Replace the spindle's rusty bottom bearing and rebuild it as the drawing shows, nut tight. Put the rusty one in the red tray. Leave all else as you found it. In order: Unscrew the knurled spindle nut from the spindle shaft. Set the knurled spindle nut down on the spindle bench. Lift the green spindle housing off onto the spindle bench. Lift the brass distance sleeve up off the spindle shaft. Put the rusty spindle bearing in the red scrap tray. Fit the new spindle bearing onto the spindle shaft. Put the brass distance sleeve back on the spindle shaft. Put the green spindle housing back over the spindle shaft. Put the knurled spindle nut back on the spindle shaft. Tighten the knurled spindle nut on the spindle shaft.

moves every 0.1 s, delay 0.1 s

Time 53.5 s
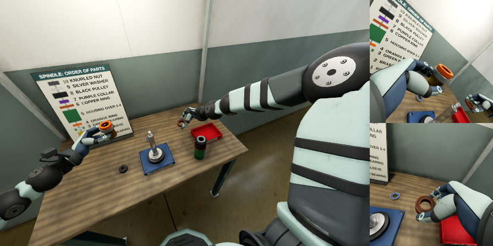C543 R501601365444582495492500600032t513504605i513558605m505538553r492536547e560517295 L429585333587503550550500413030t513485605i519441605m504442605r492464547e375570223

R544527524
R544526523 Lt501482496m501508497
R545527523
R544527523
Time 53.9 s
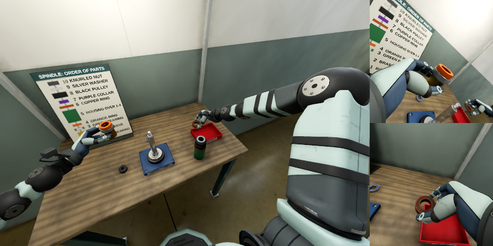C543 R521614376444583495492500600032t513504605i513558605m505538553r492536547e571527303 L429584333587503550550500413030t512485605i520441605m505441605r492464547e375570223

R538528520
R529531515
R519529509
R508522504
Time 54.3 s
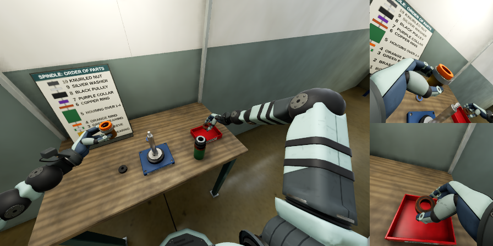C543 R535628384444583495491501600032t513504605i513558605m505538553r492536547e577541310 L429584333587503550550500413030t512484605i520441605m506441605r492464547e374570223

R502513500
R501505499t502513500
hold
hold
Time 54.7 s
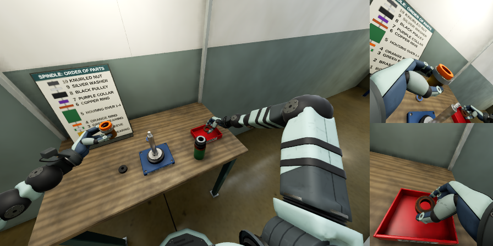C543 R537633385444583495491500600032t513504605i513558605m505538553r492536547e578547312 L429584333587503550550500413030t512484605i520441605m506441605r492464547e375570223

hold
Lt504482496m499509497
R499498498
R498498498
hold
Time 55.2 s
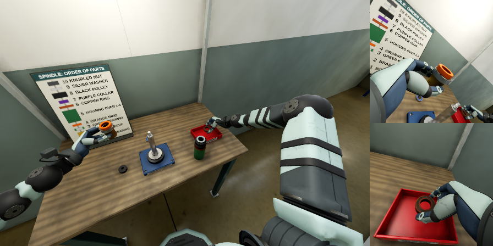C543 R537633385444583495492500600032t514504605i513558605m505538553r492536547e578546312 L429584333587503550550500413031t513484605i520441605m505441605r492464547e374570223

hold
hold
R500508499
R500517498
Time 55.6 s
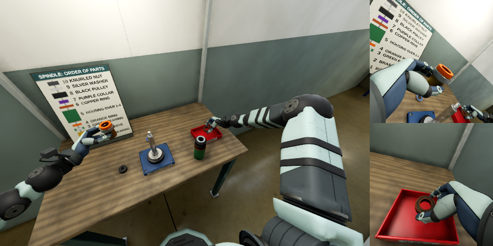C543 R536633385444583495492500600032t514504605i513558605m505538553r492536547e578546313 L429584333587503550550500413031t513485605i520441605m505441605r492464547e375570223

R500521498
R500521499
R500518498
R500512498t500510500i501491498
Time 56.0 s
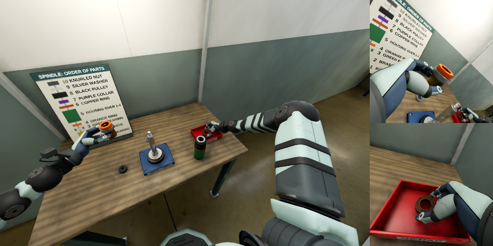C543 R536643385444583495491500600032t514504605i513558605m505538553r492536547e577553315 L429585333587503550550500413031t513485605i520441605m505441605r492464547e375570223

R500505499t500503500i500497499
Rt501500500i500501500
Rt500499500i500501500
Ri500502500
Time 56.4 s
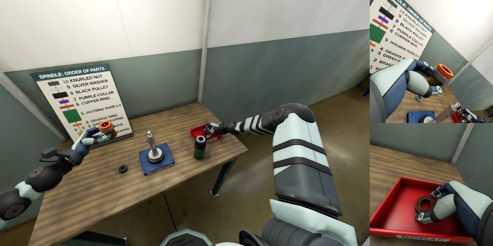C543 R536645385444582496491500600034t514502605i513558605m505538553r492536547e577555317 L429584333587503550550500413031t513485605i520441605m505441605r492464547e375570223

hold
R501502498t500498500i500505500
Rt499494500i499512501m500499503r500499502
Rt498493500i499518501m500499506r500498505
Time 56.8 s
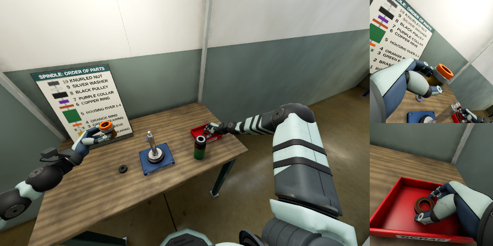C543 R536645385444582495491500600036t514501605i514559604m505538553r492536547e577555316 L429585333587503550550500413031t513485605i520441605m505441605r492464547e375570223

Ri499521500m500499506r500498506
Rt499500500i499519499m500500505r500499505
Rt500503500i499513498m500500504r500500504
Rt500501500i499504499r500500503
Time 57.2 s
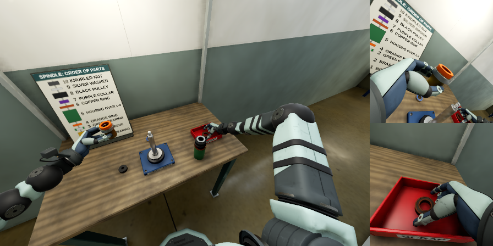C543 R536645385444582496491499600052t513494605i513581605m505536560r492534553e577555316 L429584333587503550550500413031t513485605i520441605m505441605r492464547e375570223

Rt499504500i499494500
Rt499506500i500491501
R501500499
R501494499t499506500
R500485498t498506500
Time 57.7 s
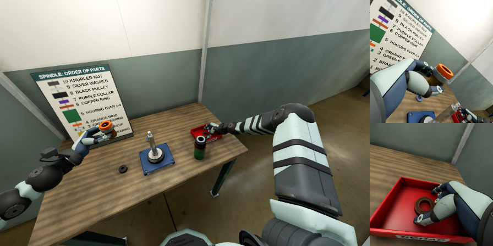C543 R536645385444582495491500600047t514498604i513578605m505536562r492534556e577555316 L429584333587503550550500413031t513485605i520441605m505441605r492464547e375570223

R498474498t500506501i500494501r500500499
R496467498t500510500i500489500m500500498r500500498
R490468498t500501500i499501500m500500501r499500500
R484472499m500500501r500500501
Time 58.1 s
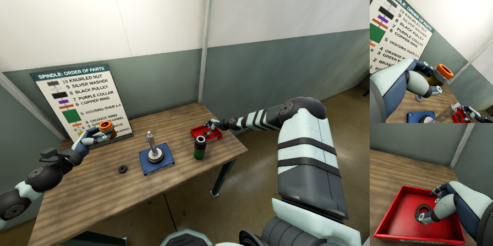C543 R535635384444583495492500600036t513505605i513570606m505536562r492534555e577547313 L429584333587503550550500413031t513485605i520441605m505441605r492464547e374570223

R475478499
R466484499
R458489499
R453494497
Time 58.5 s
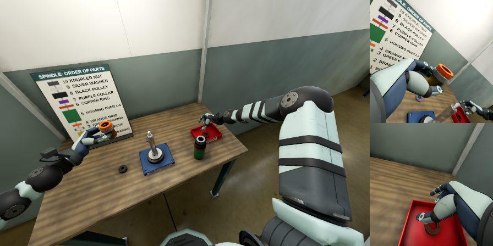C543 R524625385444583495492500600039t512504605i512575605m505536562r492534556e571540312 L429584333587503550550500413031t513485605i520441605m505441605r492464547e374570223

R452498496500499500500 Lt501482496
R453499496t500498500i500502500
R453501496500498500500t500497500
R453503494500497500500
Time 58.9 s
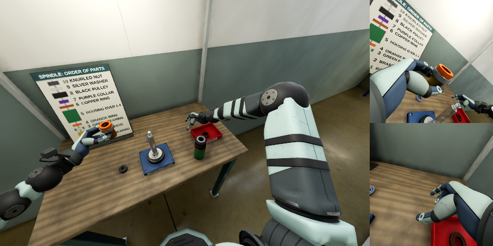C543 R503624384444583495491500600040t512504605i512575605m505536563r492534556e558539314 L429585333587503550550500413030t512484605i520441605m505441605r492464547e375570223

R453505493500496500500
R453507493500495500500
R453508492501495500500
R455509491501495501500
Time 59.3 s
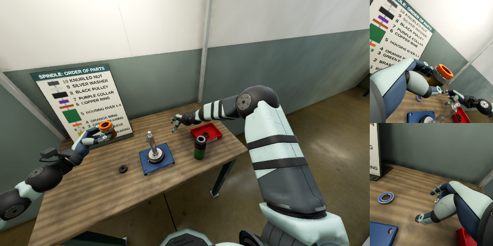C543 R481626381445583491484501599043t512501605i512577605m505536563r492534556e545543316 L429584333587503550550500413030t512484605i520441605m505441605r492464547e375570223

R456509490500495501500
R459509491500495500500
R471506493500496500500 Lt503482496
R481504495500497500500
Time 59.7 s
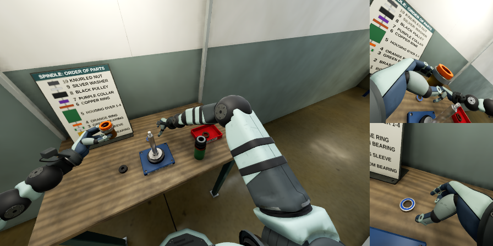C543 R461631378445583487477500597043t512501605i512577605m505536563r492534556e532550316 L429584333586503550550500413030t512484605i520441605m505441605r492464547e375570223

R493501497
R499499498
hold
hold
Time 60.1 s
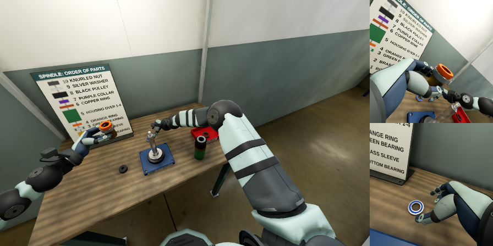C543 R456632377446583485474501597043t512501605i512577605m505536563r492534556e529553316 L429584333587503550550500413030t512484605i520441605m505441605r492464547e375570223

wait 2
R502499499
R503500499
hold
R502499499
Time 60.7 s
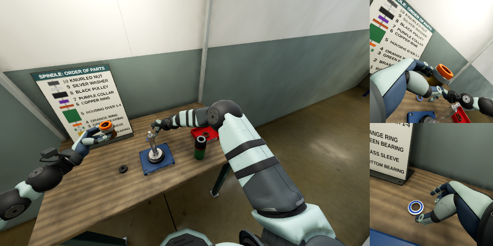C543 R456632377446583485474500597043t512501605i512577605m505536563r492534556e529553316 L429584333587503550550500413030t512484605i520441605m505441605r492464547e375570223

hold
hold
R499504499t500501500
R496510499t500506500i500495500m500500499r500500499
R493517500t500501500i501500500m500501500r499500500
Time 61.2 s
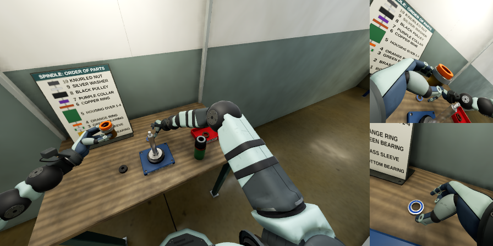C543 R455634377446583485474501597042t512502604i512576605m505536563r492534556e529553316 L429584333587503550550500413030t512484605i520441605m505441605r492464547e375570223

R491520500t500503500i500498500m500500499r500500499
R491519499t500498500i500502500m500500501r500500501 Lt504482496
R492515498t500499500
R494511498i500501500
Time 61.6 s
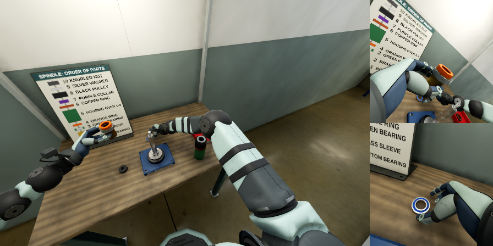C543 R451642377446583485474501597040t512504605i512575606m505537562r492534555e525562317 L429585333587503550550500413031t513485605i520441605m505441605r492464547e375570223

R495509497
hold
hold
R501500499
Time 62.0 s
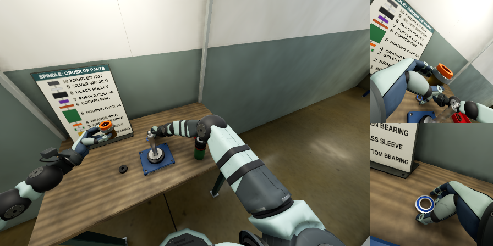C543 R449645377446583485474500597041t512503605i513576606m505537563r492534556e523566317 L429584333587503550550500413030t514485605i520441605m505442605r492464547e375570223

Rt500503500i500497500
Rt500504500i500496500
Rt500504500
Rt500504500i500495500
Lt501482496
Rt500504500i500495500
Ri500495500
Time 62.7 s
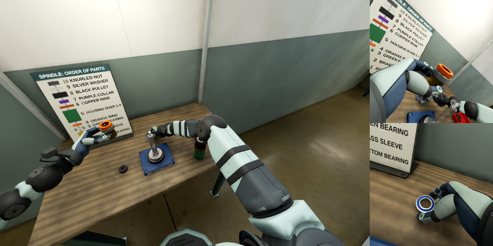C543 R449645377446583485474500597035t513507605i513572605m505537563r492534556e523566317 L429584333587503550550500413030t514485605i520441605m505441605r492464547e375570223

Rt500504500
Rt500504500i500495500
Rt500504500i500495500
Rt499499500
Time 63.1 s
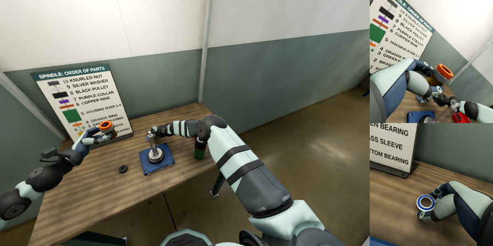C543 R449645377446583485474500597029t513511605i513568605m505537563r492534556e523566317 L429584333587503550550500413030t513485605i520441605m505441605r492464547e375570223

Rt500503500i500497500m500500499r500500499
Rt500508499i500493499m500500498r500500498
Rt500514498i500488498m500500497r500500497
Rm500500497
Rt501514498i501486498m500500497r500500498
Rm500500497r500500498
Rr500500498
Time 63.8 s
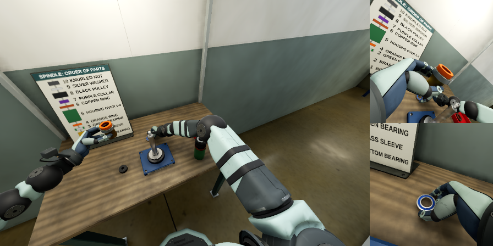C543 R449645377446583485474500597027t513512604i513566605m505537559r492534553e523566317 L429584333587503550550500413030t513485605i520441605m505441605r492464547e375570223

Rm500500497r500500498
R502496499
R502488499t500513498m500500498r500500498
R501476499m500500498r500500498
R501465499
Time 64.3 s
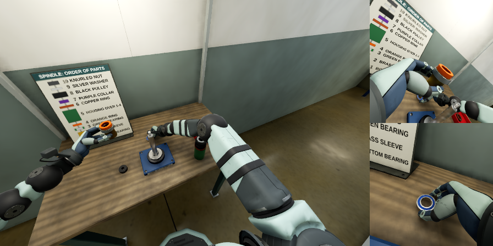C543 R449643376446583485474500597027t513512604i513566605m505537555r492534550e523564316 L429585333587503550550500413030t513485605i520441605m505441605r492464547e375570223

R501457500500501501500m500501498r500501498
R501453500500503500500
R503451495500504500500
R507450486501504500500
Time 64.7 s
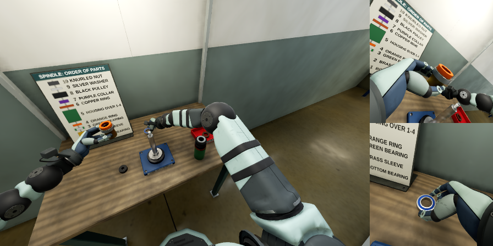C543 R449626377445582486477501597027t512512604i513566605m505538553r492535548e525551314 L429584333587503550550500413030t513485605i520441605m505441605r492464547e375570223

R511452479500505500500t501513498r500501499
R513454474500505500500
R514455471500504500500
R514456470500504500500
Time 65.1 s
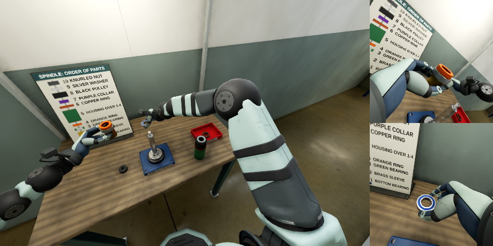C543 R453605369444582491484500599028t512512604i513566605m505538553r492536547e530532305 L429584333587503550550500413030t513485605i520441605m505441605r492464547e375570223

R515461470500504500500
R516472470500503499500
R516483470500503499500
R515494470
